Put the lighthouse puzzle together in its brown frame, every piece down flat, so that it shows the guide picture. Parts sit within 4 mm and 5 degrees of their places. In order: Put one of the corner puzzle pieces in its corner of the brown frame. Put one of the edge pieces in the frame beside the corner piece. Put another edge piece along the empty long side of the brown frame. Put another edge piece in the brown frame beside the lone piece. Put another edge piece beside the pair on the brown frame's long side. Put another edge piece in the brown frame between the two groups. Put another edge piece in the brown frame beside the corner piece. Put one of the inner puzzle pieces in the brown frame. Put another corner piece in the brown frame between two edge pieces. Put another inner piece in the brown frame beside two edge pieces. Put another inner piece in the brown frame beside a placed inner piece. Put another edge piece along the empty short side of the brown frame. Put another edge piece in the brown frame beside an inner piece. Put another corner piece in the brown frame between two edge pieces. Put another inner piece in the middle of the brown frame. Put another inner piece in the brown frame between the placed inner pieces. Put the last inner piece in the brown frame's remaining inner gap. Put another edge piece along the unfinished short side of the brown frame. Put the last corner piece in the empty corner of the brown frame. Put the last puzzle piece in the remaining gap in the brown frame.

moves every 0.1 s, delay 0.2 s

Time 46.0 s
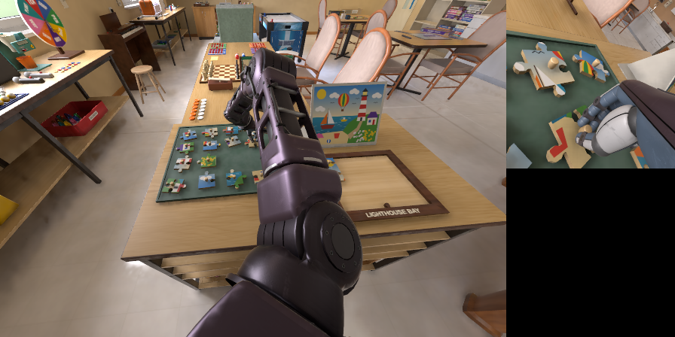C548 R501621402500600500581500559005t513529604i520546605m505547605r492534552l482533547e507534341 E440548

hold
hold
R500493499
R501486498
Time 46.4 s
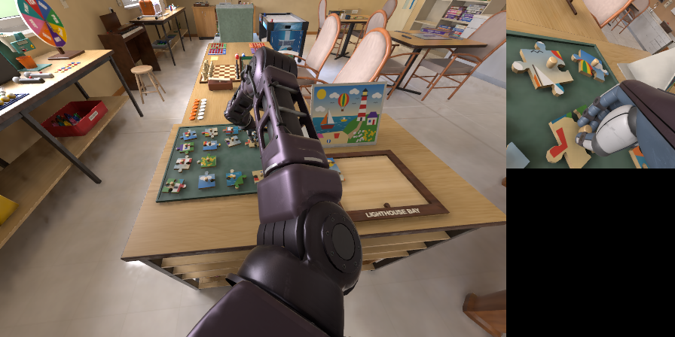C548 R501621401500600500581500559005t513529604i520546605m505547605r491534551l482534546e507533341 E440548

R508480493
R517478487
R532481477500501500500e527471489
R545486467e531468485
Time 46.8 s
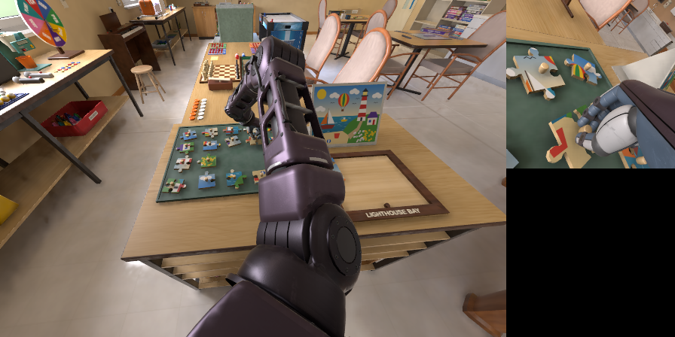C548 R503615400500600500581500559005t513529604i520546605m505547605r491534551l482534546e510529340 E440548

R553491461500501500500e532468482
R556495459500501500500e529472481
R556497459e524475481
R556498459500502499500e520479482
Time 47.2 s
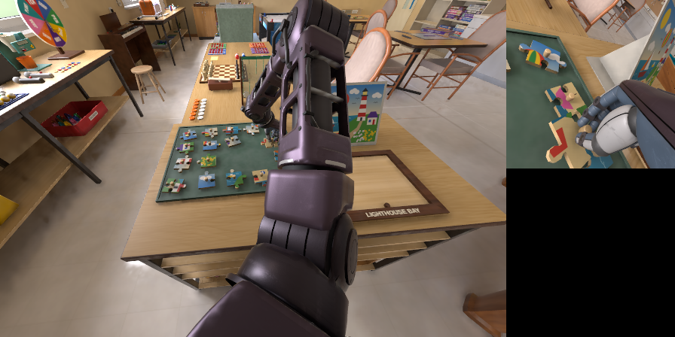C548 R521610387499600500581500558005t513529604i520546605m505547605r491534551l482534546e522516334 E440548

R556498460e520483483
R556498459e530487480
R556499459499501500500e539491477
R556499459e546496473
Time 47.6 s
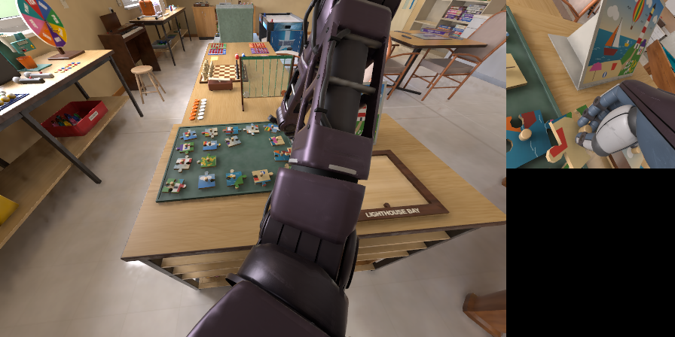C548 R545609370499600501582500557005t513529604i520546605m505547605r491534551l482534546e532507326 E440548

R555500460500502499500e542497472
R555500460
R555500460
R554500460500501499500
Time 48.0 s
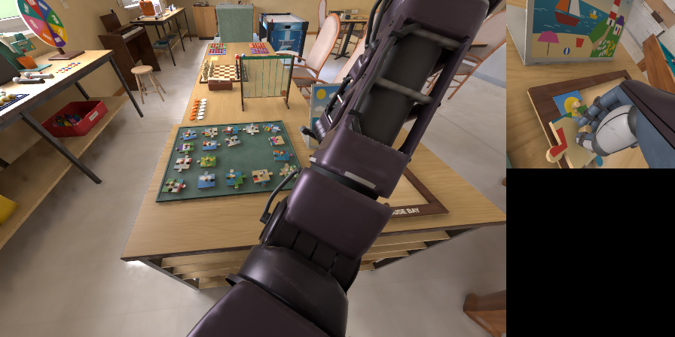C548 R567609354499600501583500556005t513529604i520546605m505547605r491534551l482534546e549504315 E440548

R555500459
R555501459499502500500
R550502462
R543504468e521509472
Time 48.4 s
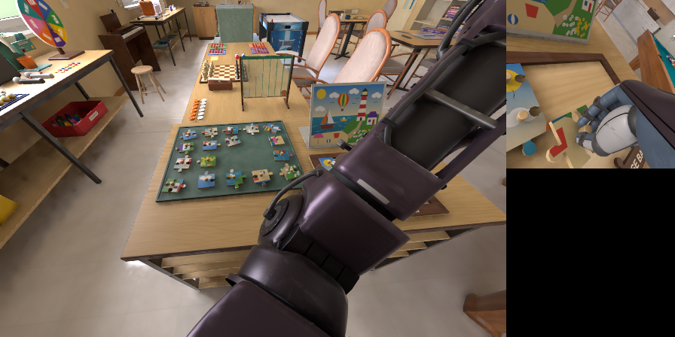C548 R590610338499600501584500555005t513529604i520546605m505547605r491534551l482534546e564504300 E440548

R531506477500501499500e516510481
R519508485
R508505493
hold
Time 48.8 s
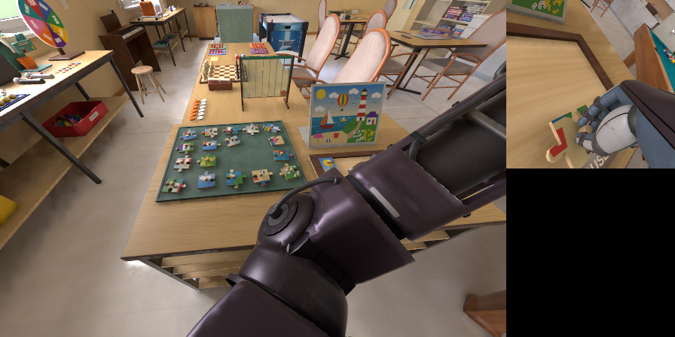C548 R606612326498600501584501554005t513529604i520546605m505547605r491534551l482534546e573507288 E440548

hold
hold
hold
hold
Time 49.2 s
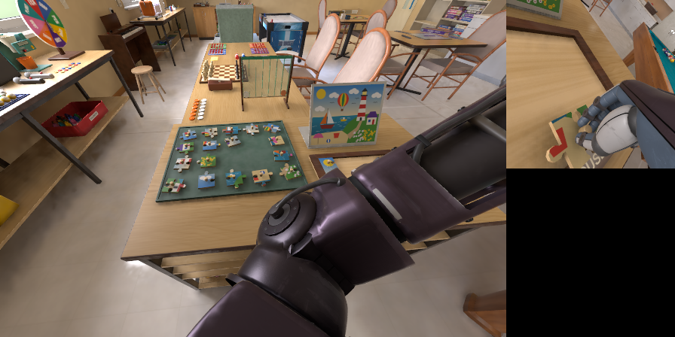C548 R608613325499600501585500553005t513529604i520546605m505547605r491534551l482534546e575509286 E440548

hold
R498499501
hold
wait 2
R498500500
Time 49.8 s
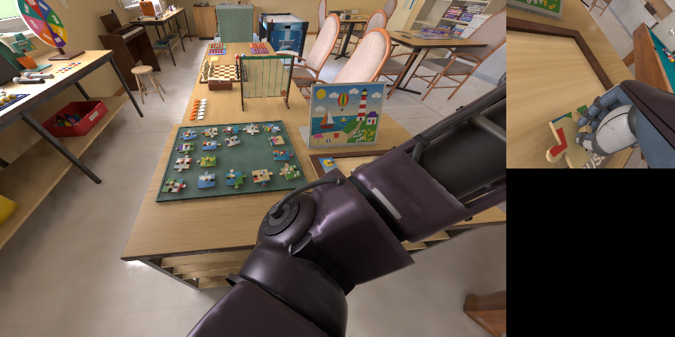C548 R608613325499600501585500553005t513529604i520546605m505547605r491534551l482534546e574509286 E440548

R498502500
R499504500500499500500
R500505500
R499505500
R499505500
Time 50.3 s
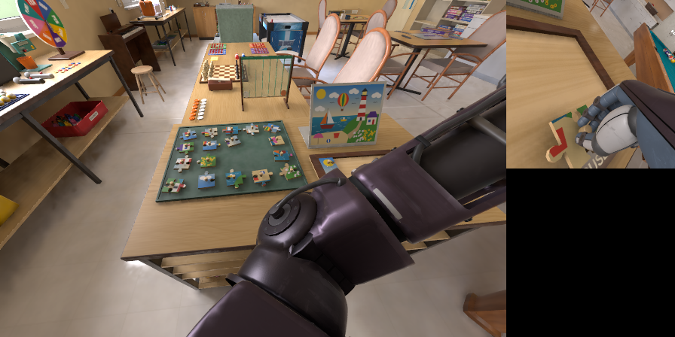C548 R608614326499600501584501554005t513529604i520546605m505547605r491534551l482534546e575510286 E440548

R499505500500500500500
R499506500
R498506500
R499504500
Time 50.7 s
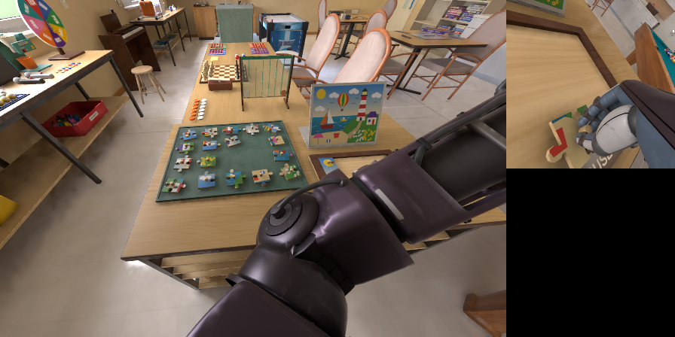C548 R608617326499600501584501554005t513529604i520546605m505547605r491534551l482534546e576512286 E440548

R499502499
R499503499
R498504499
R499504500
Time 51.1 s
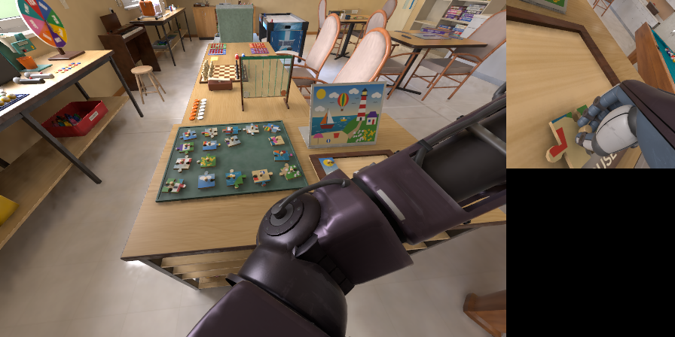C548 R608619326499600501584501554005t513529604i520546605m505547605r491534551l482534546e577514287 E440548

R499503500
R499502500
hold
hold
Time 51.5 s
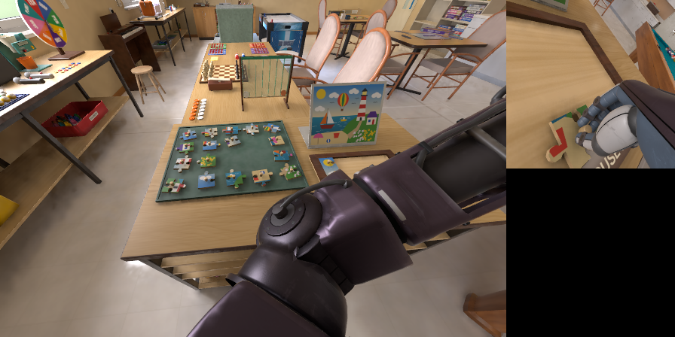C548 R608621326499600501584501554005t513529604i520546605m505547605r491534551l482534546e578515287 E440548

R499499499t499503499i500499500m500499500
Rt500501500
Rt500499500i500501500m500501500
R499499500t500496500i500503500m500503500
R498498500t500494500i500507500m500506500
R498497500t500488500i500515500m500513500r500500502l500500501
R499491500t500492500i500512500r500499502
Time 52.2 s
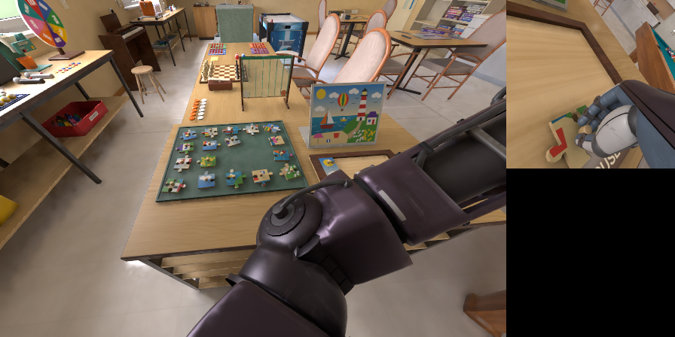C548 R608620326499600501584501554010t513526605i520548605m505550605r491534551l482534546e579515287 E440548

R498486500m500507500r500499503l500500501
R490482503r500500502l500500501
R478483508r500500502l500500501
R460486516l500500501e480483521
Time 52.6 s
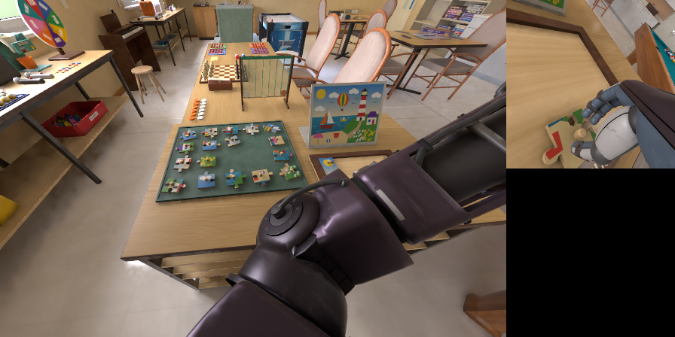C548 R607617326499600501584501554031t513517605i520561605m505561605r491533554l482534547e577513286 E440548

R445491523l500500501e475486531
R437495527e473490536
R434497528e472495537
R433498527e476500533
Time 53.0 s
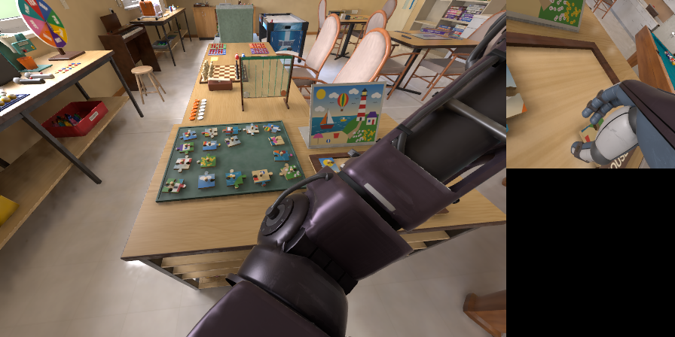C548 R590612333499600501584501554031t513517605i520561605m505561605r491534555l481534548e569506294 E440548

R433500526500500500500e485507528
R433500527e487512528
R433500527500500500500
R438501526
